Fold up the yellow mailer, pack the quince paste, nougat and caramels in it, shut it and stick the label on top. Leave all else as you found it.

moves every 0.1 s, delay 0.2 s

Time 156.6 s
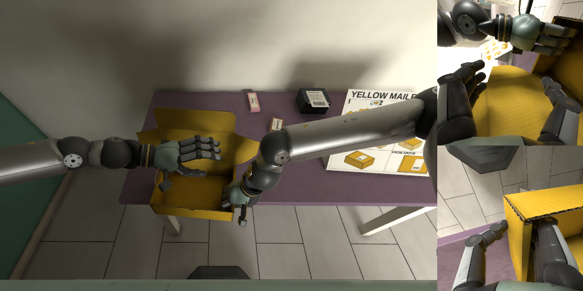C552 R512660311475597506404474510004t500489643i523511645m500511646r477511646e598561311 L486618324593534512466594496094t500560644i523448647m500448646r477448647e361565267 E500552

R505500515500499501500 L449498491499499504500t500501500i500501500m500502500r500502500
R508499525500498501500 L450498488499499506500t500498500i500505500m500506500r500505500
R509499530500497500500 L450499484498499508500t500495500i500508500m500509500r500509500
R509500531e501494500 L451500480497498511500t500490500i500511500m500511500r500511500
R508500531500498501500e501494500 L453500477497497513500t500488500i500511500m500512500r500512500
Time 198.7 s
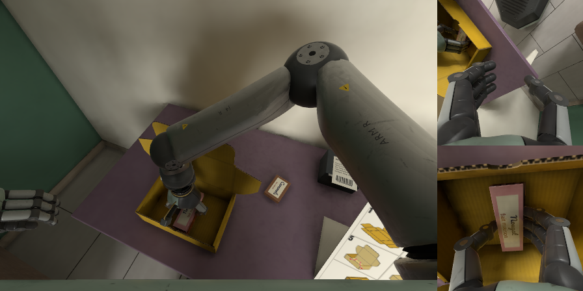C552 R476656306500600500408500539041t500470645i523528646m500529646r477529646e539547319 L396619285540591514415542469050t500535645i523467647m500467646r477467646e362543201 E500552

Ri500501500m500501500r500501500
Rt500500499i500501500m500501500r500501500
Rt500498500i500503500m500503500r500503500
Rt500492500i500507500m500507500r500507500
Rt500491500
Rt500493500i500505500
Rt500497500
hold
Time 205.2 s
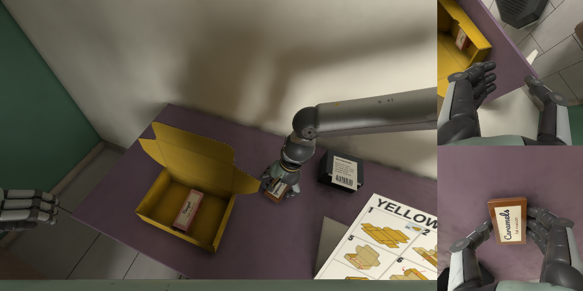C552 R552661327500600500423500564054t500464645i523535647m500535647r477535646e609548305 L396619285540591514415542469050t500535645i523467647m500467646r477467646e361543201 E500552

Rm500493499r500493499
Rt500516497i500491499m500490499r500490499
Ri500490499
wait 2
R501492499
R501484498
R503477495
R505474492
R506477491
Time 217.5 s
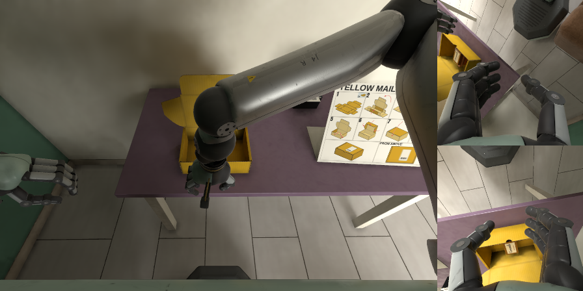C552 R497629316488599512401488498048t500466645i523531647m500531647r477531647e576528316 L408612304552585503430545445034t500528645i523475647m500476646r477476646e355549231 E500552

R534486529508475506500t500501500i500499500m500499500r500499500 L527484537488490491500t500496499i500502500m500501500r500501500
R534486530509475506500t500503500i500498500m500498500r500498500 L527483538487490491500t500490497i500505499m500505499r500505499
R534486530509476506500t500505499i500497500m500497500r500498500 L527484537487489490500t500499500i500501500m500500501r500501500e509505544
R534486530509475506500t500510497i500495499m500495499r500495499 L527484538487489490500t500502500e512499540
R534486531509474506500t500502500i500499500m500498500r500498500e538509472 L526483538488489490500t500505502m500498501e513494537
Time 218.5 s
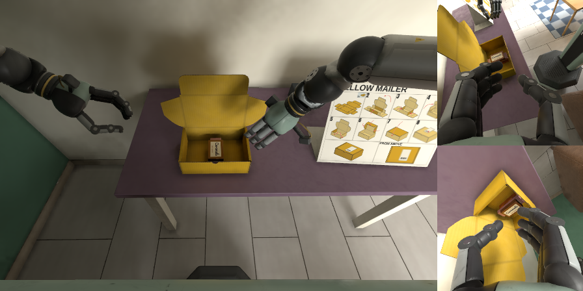C552 R533613351451586515449486415026t500478644i523521646m500522646r477521646e623533290 L437594346581559495476525406028t500523645i523478646m500478647r477479646e365553277 E500552

R532487532509476505500 L526486536488489491500
R528489534509477505500m500500499 L525487537489490492500
R519495540507481504500 L525492539492492493500
R508502542505488503500 L523498540495494495500
R499507536503494502500 L518502533
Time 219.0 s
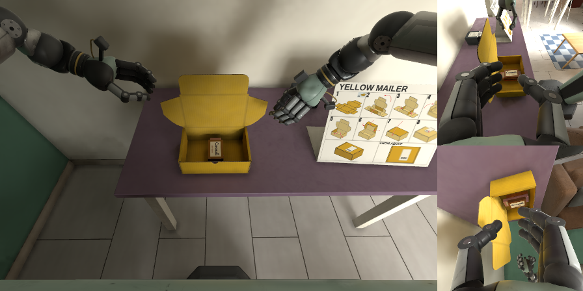C552 R550606370439579503493499400028t500477645i523522646m500522647r477522646e616531296 L452586368590544500497505400028t500523645i523478646m500478647r477479646e377557293 E500552

R495507526 L513502524
R495503512 L507501511
hold
hold
hold
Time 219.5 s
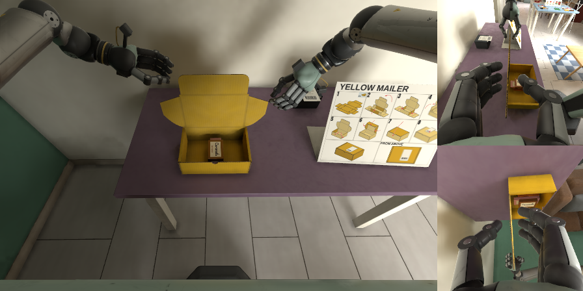C553 R549609383437577500502502400028t500476645i523522646m500522646r477522646e606534304 L459587381591541501501502400028t500523645i523478646m500478647r477479646e387555301 E500552

hold
hold
R500500500 L501500499
L500500498
L500500498
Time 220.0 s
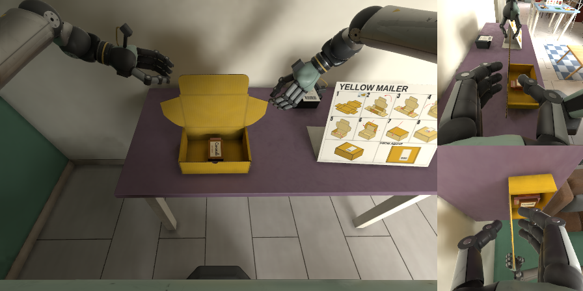C553 R549609384437577501501502400028t500476645i523522646m500522646r477522646e606534304 L459587381591541502501502400028t500523645i523478646m500478647r477479646e387555302 E500552

hold
R500500499
hold
R497502499t500503500i500498500m500497500r500498500 L503500498t500497500i500503500m500503500r500502500
R493507499t500502499i500499500m500499500r500500501 L508502498t500496499i500502500m500503499r500501500
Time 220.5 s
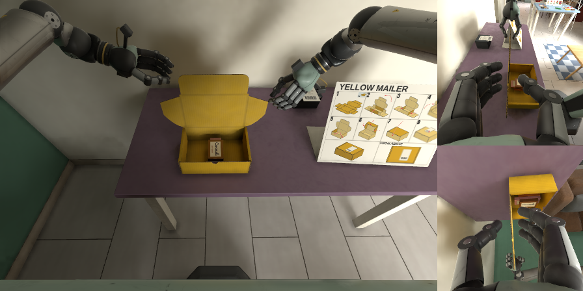C553 R549609384437577501501502400028t500476645i523522646m500522646r477522646e606534304 L459588382591541502501502400028t500523645i523478646m500478647r477479646e387555302 E500552

R488514499t500507498i500497500m500497500r500497500 L513505499t500499500i500501500m500502500
R485518500t500502500i500499500m500499500r500498500 L517506500t500498499i500501500m500502499
R483520500t500503500 L519507500t500493498i500503499m500504499r500503499e506505504
R482521499t500508498i500496499m500496499r500495499 L519507499t500499500i500500501m500501500r500499500
R484519499500500500500t500499500i500501500m500501500r500499500 L517506498500499500500t500496499i500502500m500502500r500502500
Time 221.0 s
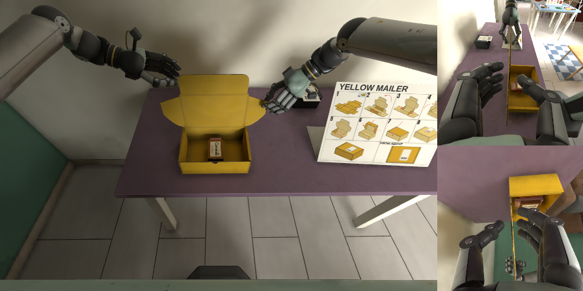C553 R542617385437577501501502400021t500481644i523520646m500519646r477520646e603539307 L466591382591541502501502400021t500520644i523481646m500481646r477480646e389558303 E500552

R487514500t500497501i500499501m500500501 L514505498t500503501i500500501m500499501r500500501
R492509499m500501501 L509503499
R497504498t500497501
L501499498m500499500
hold
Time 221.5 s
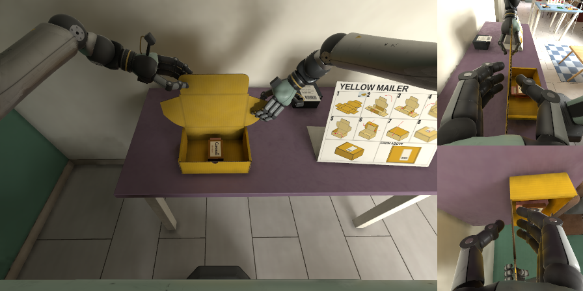C553 R536625385437577500501502400022t500480645i523519647m500519647r477519646e600543309 L472593382591541502502502400020t500520644i523481647m500482647r477481647e390561304 E500552

Rt500503500i500496500m500496500r500497500 Lt500497501i500504500m500504500r500504500
Rt500504500i500494500m500495500r500496500 Lt500496501i500506500m500505500r500505500
Rt500504500m500495500r500496500 Lt500495500m500505500r500505500
Rt500504500i500494499m500495499r500496500 Lt500494500i500506500m500505500r500506500
Rt500504500i500494499m500495499r500496500 Lt500494500i500506500m500505500r500506500
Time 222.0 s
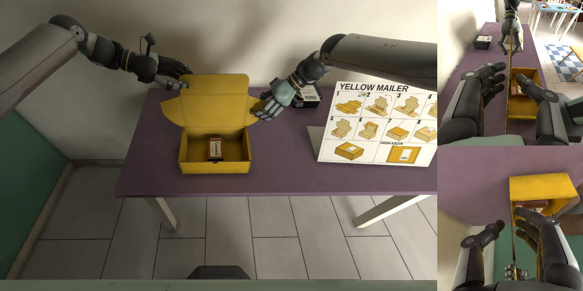C553 R536625385437577501501502400015t500482645i523514647m500515647r477516646e600543309 L472593382591541502502502400015t500517645i523486647m500485647r477484647e390561304 E500552

Rt500504500i500494500m500495500r500496500 Lt500494500i500506500m500505500r500506500
Rt500504500i500495500m500496500r500496500 Lt500494500i500506500m500506500r500506500
Rt500504500i500499500m500496500r500496500 Lt500494500i500506500m500506500r500506500
Rt500504500i500501499m500495500r500496500 Lt500496500i500502499m500503500r500503500
Rt500504500m500500501r500495500 Lt500494497i500504497m500502498r500503498
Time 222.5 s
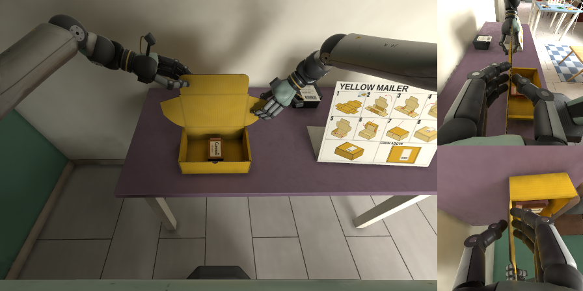C553 R536625385437577501501502400004t500488645i523509647m500509646r477511646e600543309 L472593382591541502502502400001t500510646i523492648m500492647r477492647e390561304 E500552

Rt500504500i500501500m500501500r500501500 Lt500488494i500507496m500505497r500505497
Rt500502499i500499500m500498499r500499499 Lt500484491i500510496m500507496r500508496
Rt500507497i500496499m500493497r500495498
Rt500512494i500493497m500490496r500491496 Li500510496m500508497r500509496
Rt500513493i500492497m500489496r500490496
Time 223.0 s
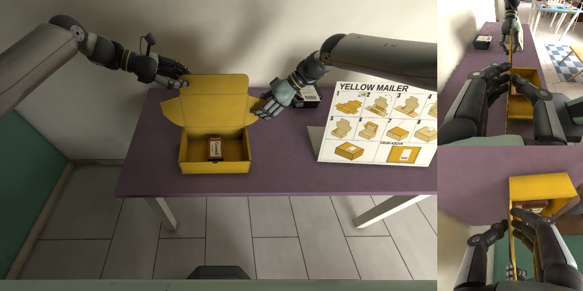C553 R536625385437577501501502400000t500491645i523509646m500509647r477510647e600543309 L472593382591541502502502400000t500508645i523493647m500493646r477493647e390561304 E500552

Rt500513493
L500499497503500500500
L500499495507500500500
L500500492512500500500
L500500490516500500500
L500501489518500500500
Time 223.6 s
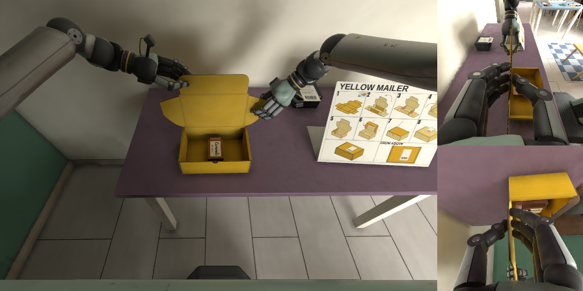C553 R536625385437577500502502400000t500492644i523507646m500507647r477508646e600543309 L472593381591541507502512401000t500509645i523493647m500493646r477494646e386563300 E500552

L500502489520500500500i500512495r500506497
L500503490520500500500
L500504490519500500500
L500505490519500501500i500515494r500503499
L500506491519500501500
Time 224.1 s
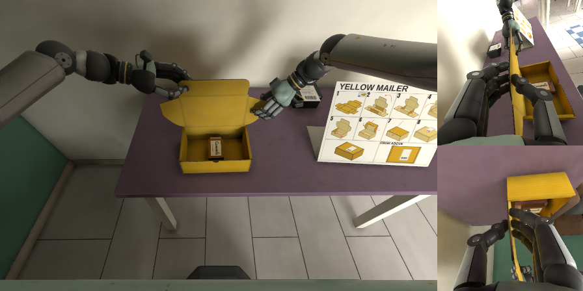C553 R536625385437577500502502400000t500492644i523507646m500507647r477509646e600543310 L473594376591536521502546411000t500509645i523490648m500493646r477496645e376570289 E500552

L500507492520500501500
L500509492520500501500e492506487
L500509493519500500500e493505487
L500510493519500500500i500517493
L500511494519500501500
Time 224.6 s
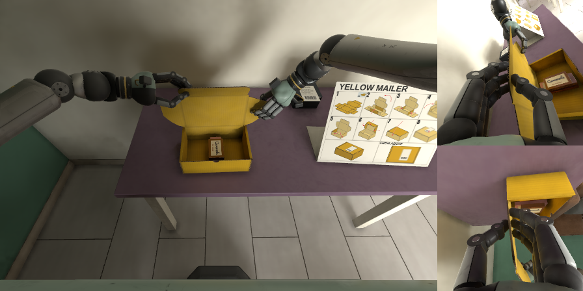C552 R536625385437577501501502400000t500492644i523507646m500507647r477508646e600544310 L473597373591527532502574433000t500508645i523489648m500493646r477496645e371574280 E500552

L500511494520500501500
L499511495519500501500
L499511496519500501500
L499511497519500501500
L499512497519500501500
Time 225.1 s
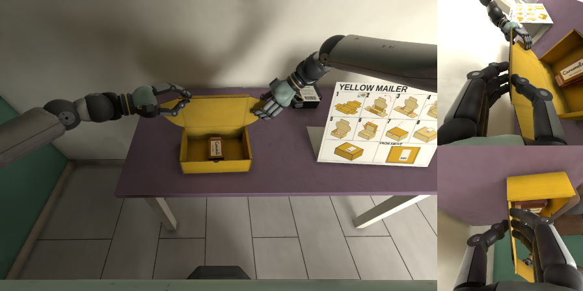C552 R536625385437577501501502400000t500492644i523507646m500507647r477508646e600544310 L473601370591516539501592460000t500508644i523490648m500493647r477495646e369578275 E500552

L499512498519500501500
L500511499520500500500
L500511500519500500500
L499511500519499501500
L499511500520499501500
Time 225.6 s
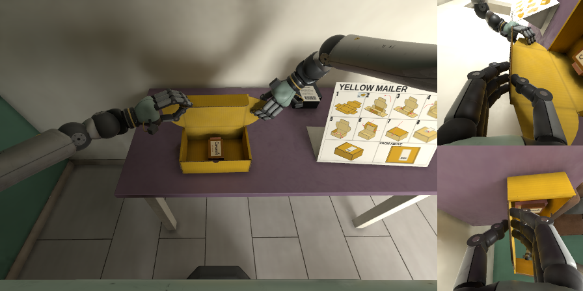C553 R536625385437577501501502400000t500491644i523507646m500507647r477508646e600543310 L473606369591500542500600499000t500508644i523491648m500493647r477494646e370585272 E500552

L499511501520500500500
L499511502519500500500e510511508
L499510503519500501500
L499510503519499501500
L499509504519499500500
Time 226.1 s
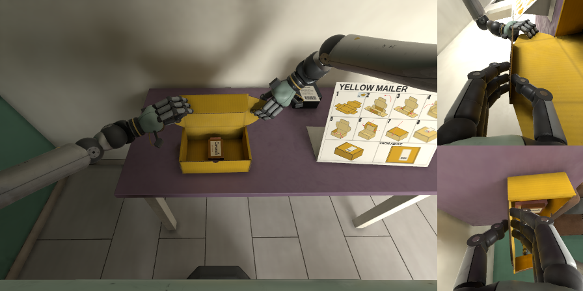C553 R536625385437577501501502400000t500491644i523507646m500507647r477507646e600543310 L473611370591486539500594534000t500508644i523492648m500493647r477494646e374591274 E500552

Rm500490495 L499509504519500500500
L499509505520500501500
L499508505518499501500
L499506503514499501500
L500504501509500500500
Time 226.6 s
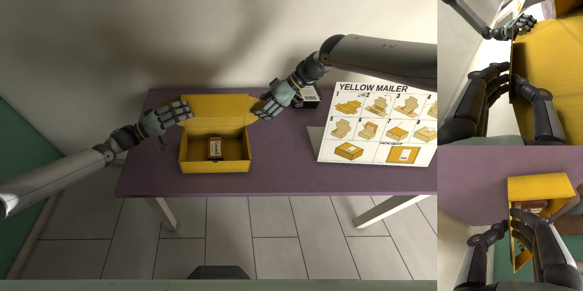C553 R536625385437577501501502400000t500491644i523507646m500507646r477507646e600543310 L473615372591474533499578563000t500508644i523492648m500493647r477494646e380596278 E500552

L500501500504500500500
hold
hold
hold
L499498499495500500500t500489495i500511495m500506497r500503499
L499496498490500500500t500496498i500504498m500502499r500501499
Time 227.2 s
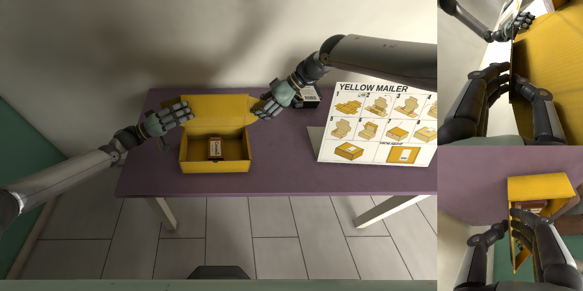C553 R536625385437577500501502400000t500491644i523507646m500507646r477507646e600543310 L473616372591471530499571571000t500508644i523492647m500493647r477494646e384599280 E500552

L500493496487499500500t500501500i500499500m500499500r500500499
L500492496484499500500r500499500
L500491496482500500500t500501500i500499500m500499500
Rr500494498 L500491496482500500500r500499500
L500491496482500500500t500503500i500498500m500497500r500497500
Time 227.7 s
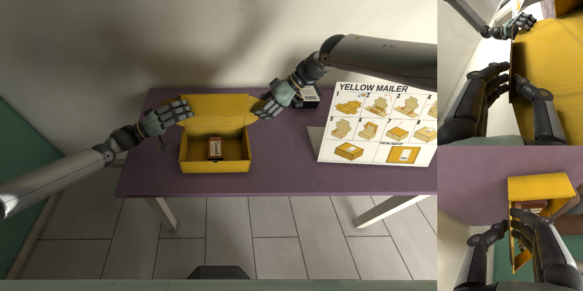C553 R536625385437577501501502400000t500491644i523507646m500507646r477507646e600543310 L473614372590478537499585552001t500510645i523490648m500491647r477492646e378595276 E500552

L501491496482501500500t500507500i500493499m500493499r500494500
L501491496482501500500t500510500i500490498m500489499r500490500e492486500
L501491497483500500500t500509500i500489497r500491500
L500490497483500500500i500492498m500495500r500493500
L499490497482500500500t500502500i500497498m500500501r500498500
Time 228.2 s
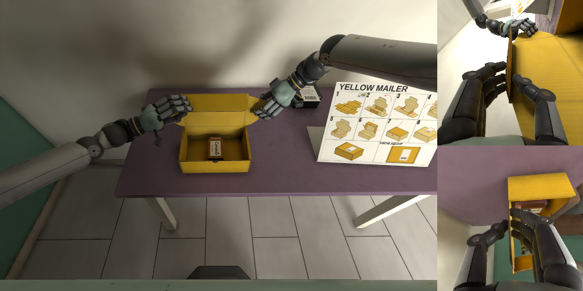C553 R536625385437577500501502400000t500491644i523507646m500507646r477507646e600543310 L473609370591492542500598520016t500516645i523481647m500483646r477485646e372588273 E500552

L493489495482500500500t500504500i500497499m500499500r500497500
L485489492484501500500i500500501m500498500r500497500
L472490488489502501500i500502501
L462491485495504503500
L466495491505508508500i500503501
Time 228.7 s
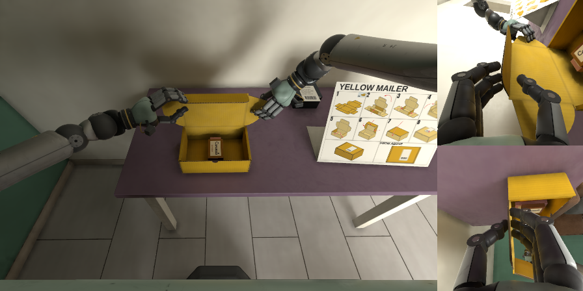C553 R536625385437577500501502400000t500491644i523507646m500507646r477507646e600543310 L468605368591505542500599488026t500522645i523475646m500479646r477479646e366579268 E500552

L475498501515513512500
L482500506519516513500
L485500507520516513500
L485499507520516513500
L486499506520515513500
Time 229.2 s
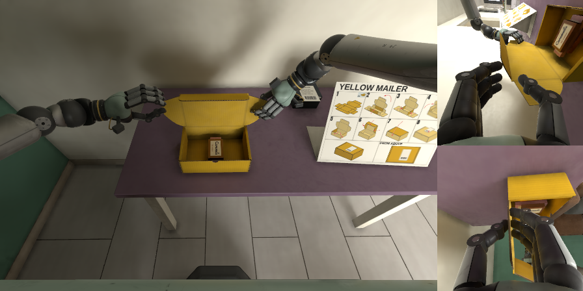C553 R537625385437577500501502400000t500491644i523507646m500507646r477507646e600543310 L452604366595516525482598509028t500523645i523478647m500478646r477478646e365571272 E500552

L486500506520515514500
L486500506519515514500
L487499506519515513500
L488500506520515513500
L490501507520515514500
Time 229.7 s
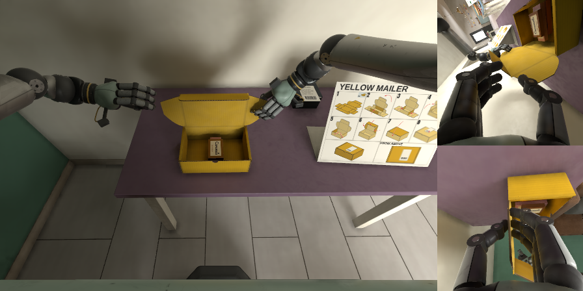C553 R537625385437577500501502400000t500491644i523507646m500507646r477507646e600543310 L444604370594533507468580551028t500523645i523478647m500478646r477478646e371558285 E500552

L492501507520515514500
L496502508520515514500
L499503509520516514500e523471520
L502504510520516513500e522474517
L505505510519515513500
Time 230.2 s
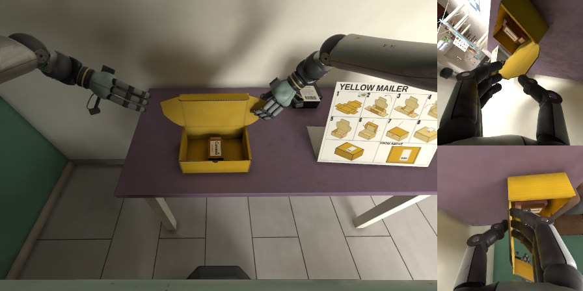C553 R537625385437577500501502400000t500491644i523507646m500507646r477507646e600543309 L439606374583555498472546584028t500523645i523478647m500478646r477478646e381542295 E500552

L507507510520514513500
L508506510520514513500
L507505508516512511500
L505503506511508508500e511497508
L502502503506504504500
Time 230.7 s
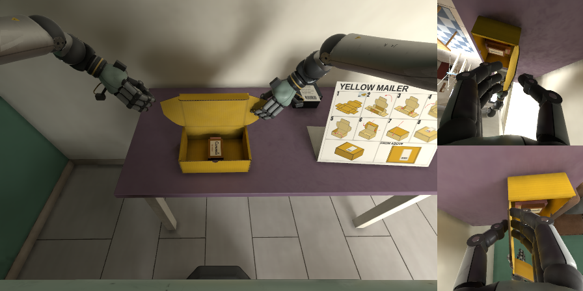C553 R536625385437577500501502400000t500491644i523507646m500507646r477507646e600543309 L441609381567574500492507599028t500523645i523478647m500478646r477478646e389531300 E500552

L501500500502501501500
hold
hold
L500499498
hold
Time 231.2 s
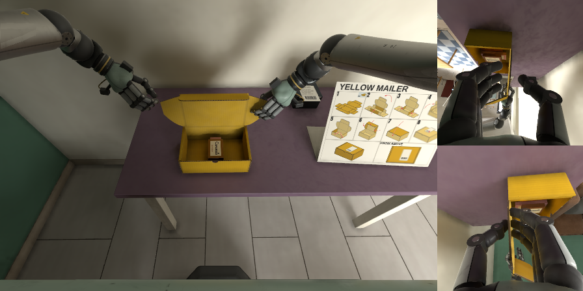C553 R536625385437577500501502400000t500491644i523507646m500507646r477507646e600543309 L442610382563578502498499600028t500523645i523478647m500478646r477478646e390532301 E500552

L503502499t500497500i500503500m500503500r500503500
L508508499t500496499i500503499m500501500r500502500
L512514499t500499500i500502500r500501500
Rt500512495i500494498r500493497 L516518500500501500500t500499500i500501500m500501500
L518521500t500494498i500504499m500503499r500503499
L519521500t500499500i500501500m500501500r500501500
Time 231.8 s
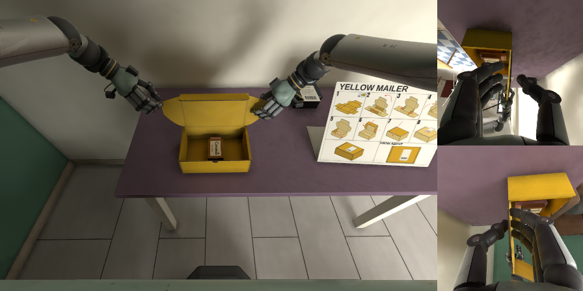C553 R536625385437577500501502400000t500491644i523507646m500507646r477507646e600543309 L446615382563578502498499600024t500521645i523481647m500479646r477480646e391534302 E500552

L516519500500500500500t500498500i500502500m500501500r500501500
L512514499t500502501i500499501
L508509499i500499500
L504503499
hold
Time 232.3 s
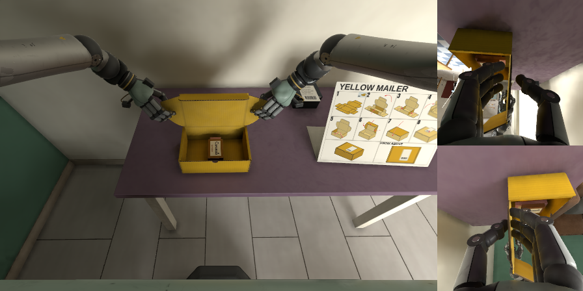C553 R536625385437577500501502400000t500491644i523507646m500507646r477507646e600543309 L454626383563578501499500600021t500520645i523482647m500481646r477481646e395541306 E500552

hold
Lt500497500i500504500m500503500r500503500
Lt500495500i500505500m500504500r500504500
Lr500504500
Lt500495500i500505500m500504500r500504500
Lt500495500i500505500m500504500r500504500
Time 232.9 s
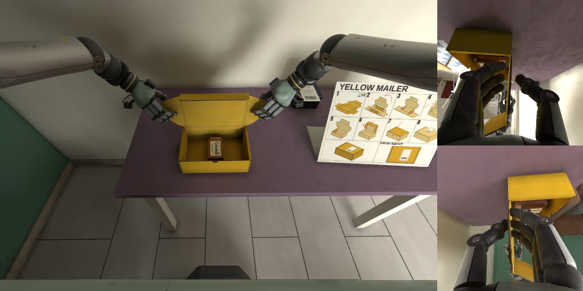C553 R536625385437577501501502400000t500491644i523507646m500507646r477507646e600543309 L454626383563578501499500600016t500518645i523485647m500484646r477483646e395541306 E500552

Lt500495500i500505500m500504500r500504500
Lt500495500i500505500m500504500r500504500
Lt500495500i500505500m500504500r500504500
Lt500495500i500505500m500504500r500504500
Lt500495500i500501500m500504500r500505500
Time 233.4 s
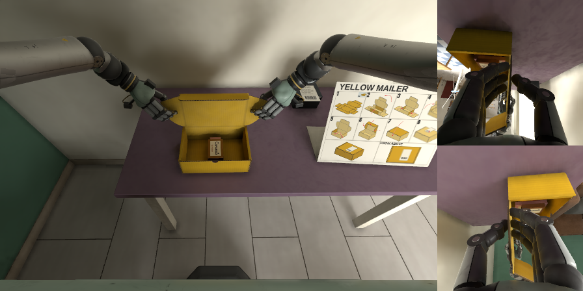C553 R536625385437577501501502400000t500491644i523507646m500507646r477507646e600543309 L454626383563578501499500600005t500511645i523491647m500489646r477489646e395541306 E500552

Lt500501500m500504500r500505500
Lt500499499i500502499m500499500r500501500
Lt500493497i500506498m500502499r500502499
Rt500512494m500491496r500494497 Lt500487494i500508497m500504498r500504498
Lt500483492i500509496m500507497r500507496
Lm500507497
Lt500485493i500509496
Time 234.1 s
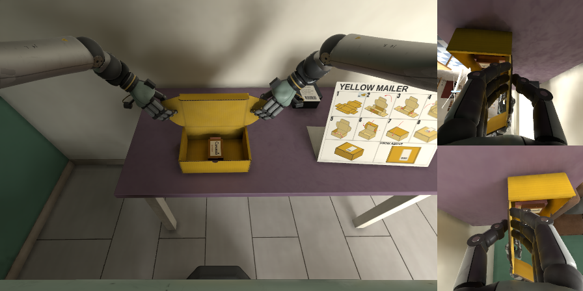C553 R536625385437577500501502400000t500491644i523507646m500507646r477507646e600543309 L454626383563578501499500600000t500509645i523493647m500492646r477492647e395541306 E500552

hold
R500499498500502500500 L500499497499497500500
R500499497499506500500 L501499495499493500500
R499499495497512500500e511500494 L501499493499489500500
R499499493496516500500e517501491 L502499490498484499500
R498499492497518501500 L503498489498482499500
